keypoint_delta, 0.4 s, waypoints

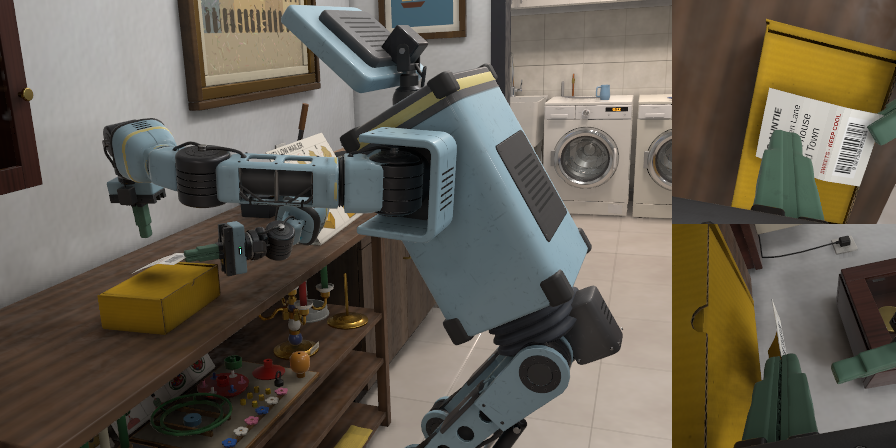R -341 426 1460, -89 -1 -45, 2 -100 -2, 0. L -435 369 1473, 5 99 12, 94 -1 -33, 0. Base. Camera 1344, -1 25 97, 100 5 0

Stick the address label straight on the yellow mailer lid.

R503504504499496502499505502 L500503500 B500500500
